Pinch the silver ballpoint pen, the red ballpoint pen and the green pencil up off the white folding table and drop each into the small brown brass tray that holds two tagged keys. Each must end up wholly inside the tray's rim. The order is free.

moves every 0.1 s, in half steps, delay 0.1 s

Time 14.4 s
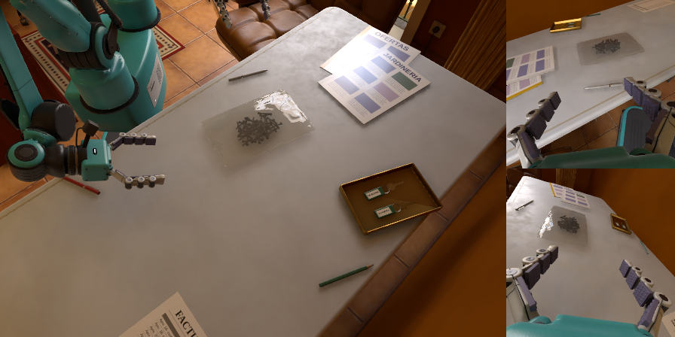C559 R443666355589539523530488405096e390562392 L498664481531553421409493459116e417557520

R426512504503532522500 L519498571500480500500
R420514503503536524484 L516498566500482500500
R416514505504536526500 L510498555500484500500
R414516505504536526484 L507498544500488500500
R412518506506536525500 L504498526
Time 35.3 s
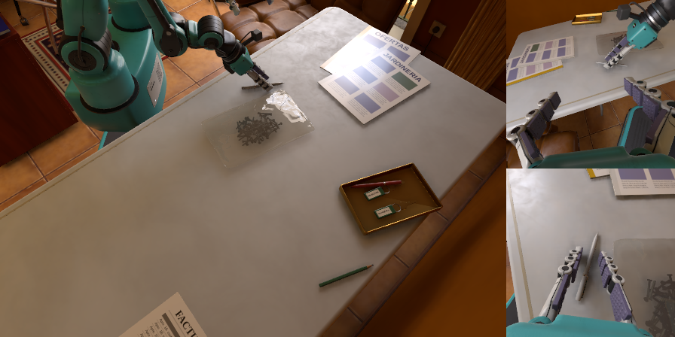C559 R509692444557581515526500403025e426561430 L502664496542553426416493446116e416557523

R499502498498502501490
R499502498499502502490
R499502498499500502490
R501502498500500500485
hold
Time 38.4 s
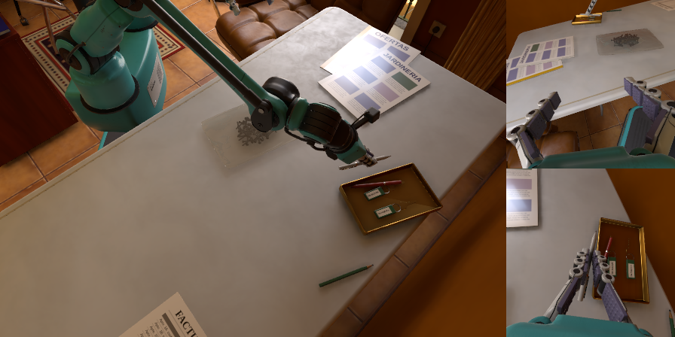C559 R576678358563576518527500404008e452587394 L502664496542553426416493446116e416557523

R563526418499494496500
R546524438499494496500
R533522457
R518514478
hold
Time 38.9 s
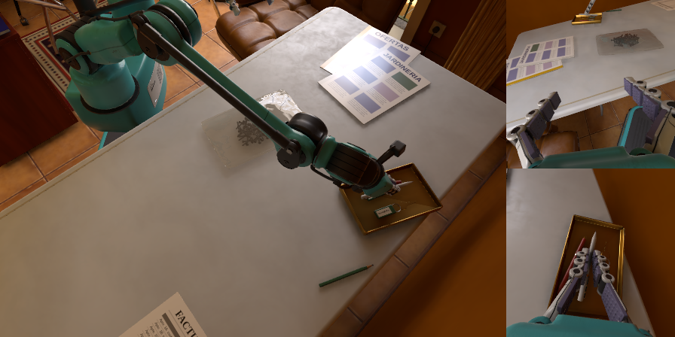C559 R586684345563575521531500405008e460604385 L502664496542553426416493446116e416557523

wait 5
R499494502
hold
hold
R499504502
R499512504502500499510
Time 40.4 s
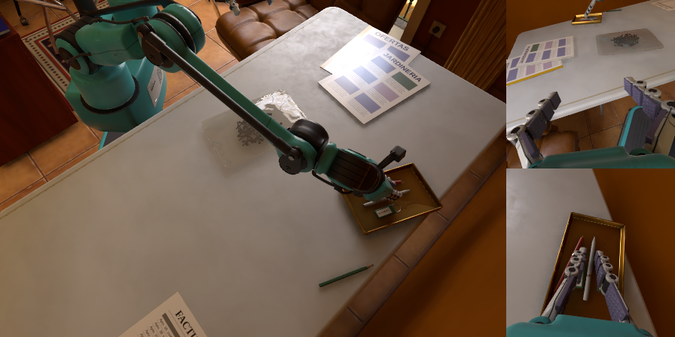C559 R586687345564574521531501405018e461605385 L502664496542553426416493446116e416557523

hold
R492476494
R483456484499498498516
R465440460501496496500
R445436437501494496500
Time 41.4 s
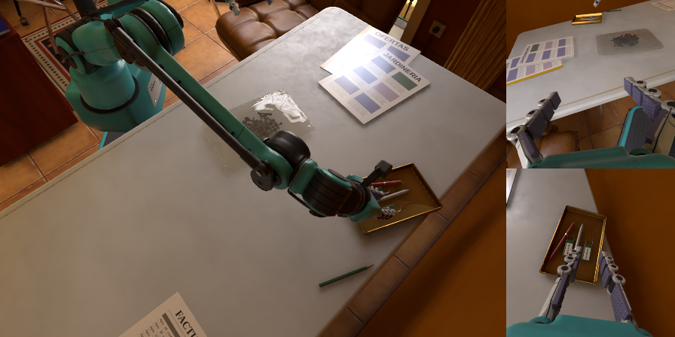C559 R569674325566570525535500406034e449599375 L502664496542553426416493446116e416557523

R411502391503494491500
R410512389503494491500
R413520393504494493500
R423530404502494493500
R438536419503496495500
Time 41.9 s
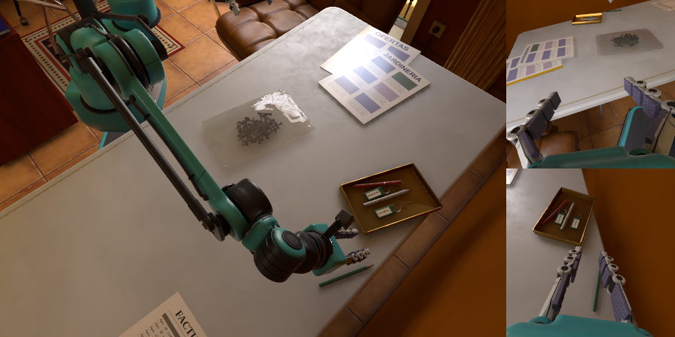C559 R552676304569566529539500408034e443606365 L502664496542553426416493446116e416557523

R457540442501496496500
R474538462
R488524481
R494510493
hold
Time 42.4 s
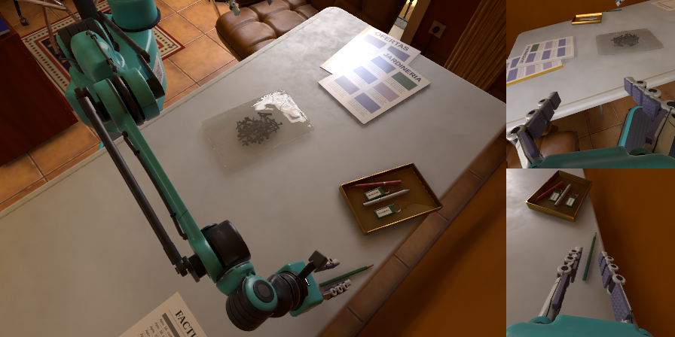C559 R543684292570563532541500409034e440619357 L502664496542553426416493446116e416557523

hold
hold
R508506506500504500500
R520516511501510498500
R529524514501514498500
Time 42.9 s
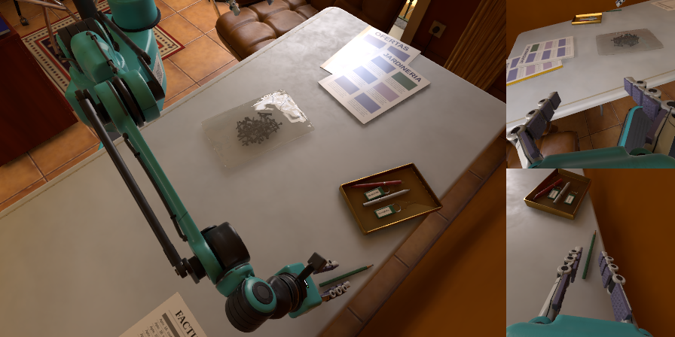C559 R544686292571563531540500408034e441618357 L502664496542553426416493446116e416557523

R531528514501514498500
R527526513500510500500
R522522512
R515514508
R506508505
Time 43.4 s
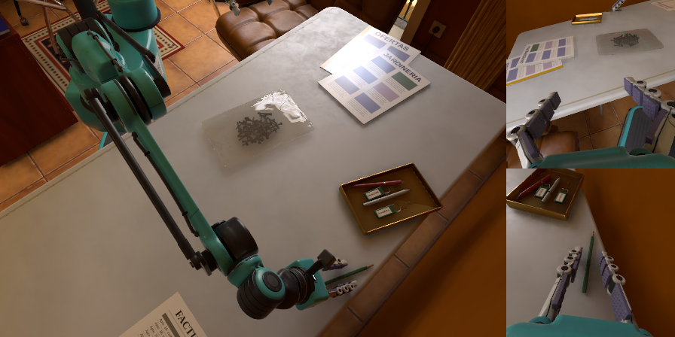C559 R550692294573563526533500406034e443620359 L502664496542553426416493446116e416557523

hold
hold
hold
R499500502500500500490
R499500502500500500490
R499500502500500500490
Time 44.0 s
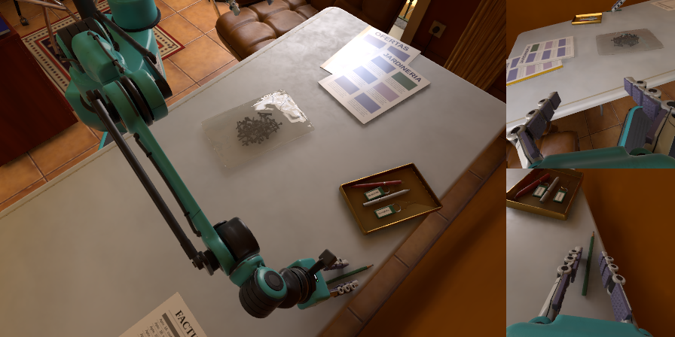C559 R550692294574562526533500406028e444620359 L502664496542553426416493446116e416557523

R501500502500500500475
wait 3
R499498502
hold
hold
R504480507
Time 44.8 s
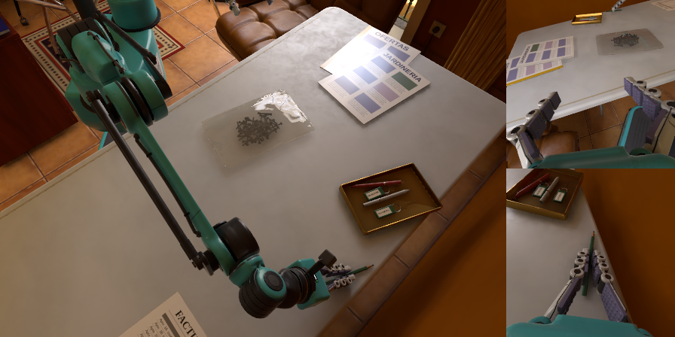C559 R550692294574562526533500406006e444620359 L502664496542553426416493446116e416557523

R511460515
R527438534
R543428552
R562434573498502501500
R574446586
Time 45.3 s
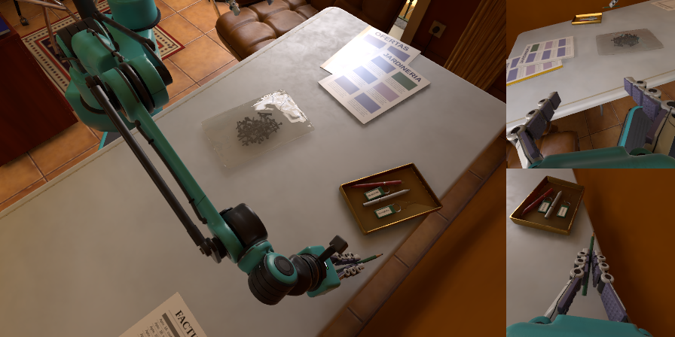C559 R557682301573563526533500406006e446612363 L502664496542553426416493446116e416557523

R581464597
R584478600
R587492601
R586504599499502498500
R577514590
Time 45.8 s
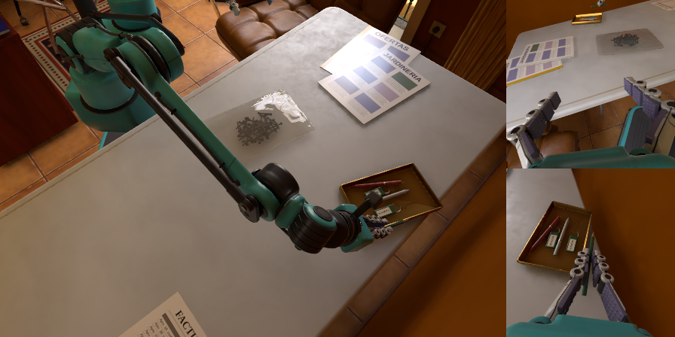C559 R575679321573563525532500405006e453608373 L502664496542553426416493446116e416557523

R565520578
R549522558
R533522540
R518516524
hold
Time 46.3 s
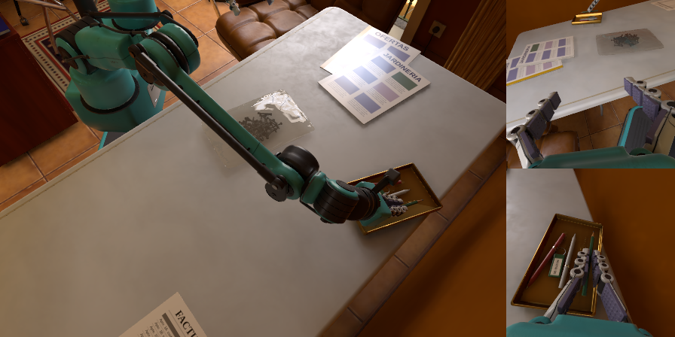C559 R586684332574563524532500405006e459611378 L502664496542553426416493446116e416557523

hold
hold
hold
R498502501502502499500
R500508500502502499512
R500508500
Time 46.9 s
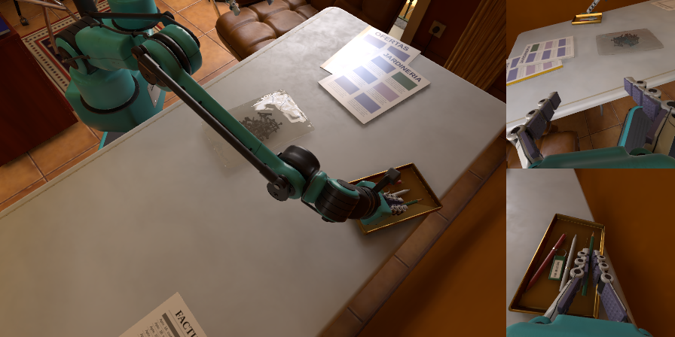C559 R586685333574562524531500405007e459611378 L502664496542553426416493446116e416557523

hold
R499498502
hold
hold
hold
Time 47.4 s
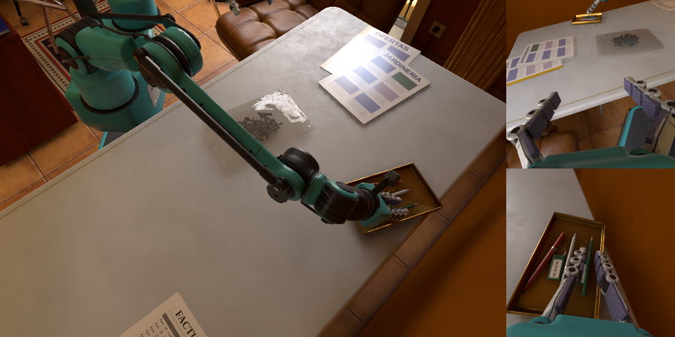C559 R586686333574562524531500405018e459612378 L502664496542553426416493446116e416557523

R495474504
R487450506500500500516
R474424512
R460410520498500501530
R444410528
R429418534499500502500
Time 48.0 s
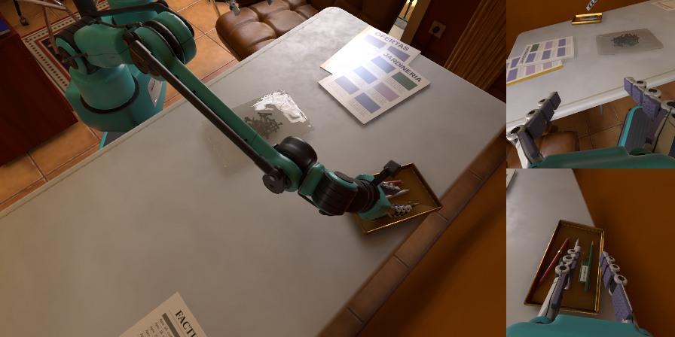C559 R582675335574563524531500405050e454599381 L502664496542553426416493446116e416557523

R416430540
R413444543
R420460539499500502500
R436474532
R460484520
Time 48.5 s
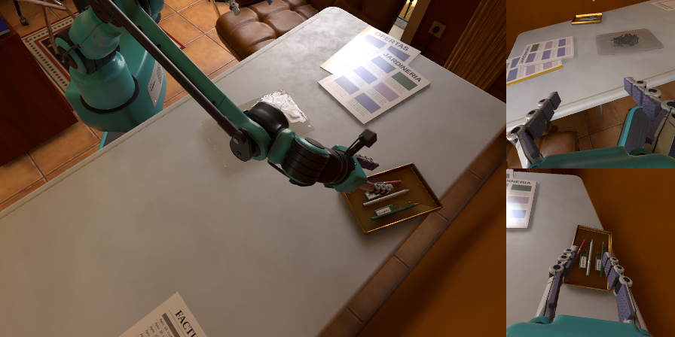C559 R566663343574564523530499405050e442581389 L502664496542553426416493446116e416557523

R480492510
hold
hold
hold
hold
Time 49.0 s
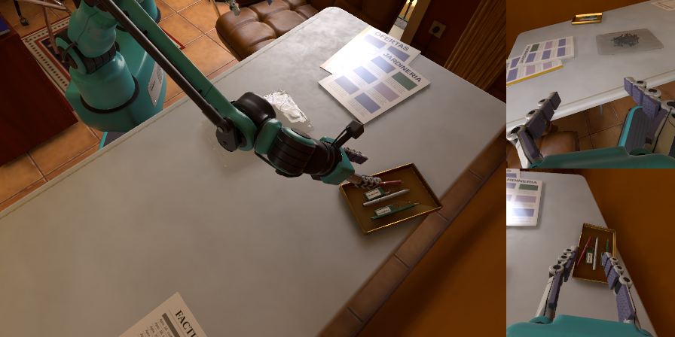C559 R563662344573564523530500405050e441579390 L502664496542553426416493446116e416557523

hold
hold
hold
hold
hold
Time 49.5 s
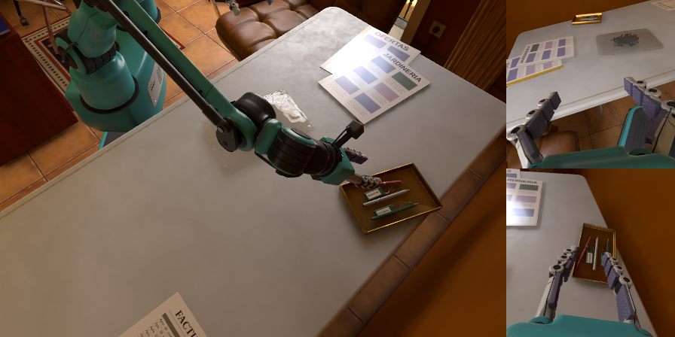C559 R563662344573564523530500405050e441579390 L502664496542553426416493446116e416557523

done
